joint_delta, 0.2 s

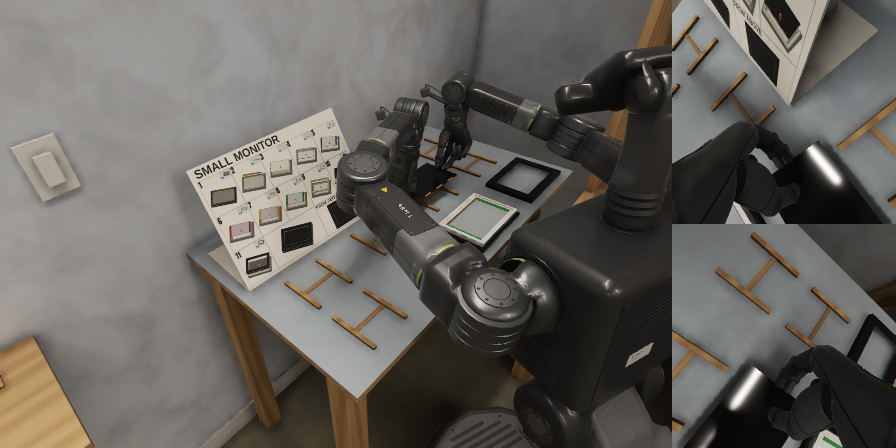R joints 93 19 -68 54 71 -105 101, 627 -148 70, -19 52 -83, 29 -78 -56, 25, tips 15 27 125, 23 67 125, 7 68 126, -10 40 66, -22 39 60. L joints 104 7 -93 62 -84 95 -21, 582 -7 67, 15 -54 -83, 21 -80 56, 26, tips 15 -27 124, 24 -67 126, 7 -68 126, -10 -40 66, -21 -39 59. Torso joints 221. Base. Camera -223 548 706, 73 -30 -62, -43 -90 -7

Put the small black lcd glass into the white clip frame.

R499499501501502501501497t500500500i500498500m500495498r500500500l500500500 L500498501499501497499496t500500500i500502499m499506498r500500499l499500500 B500500500
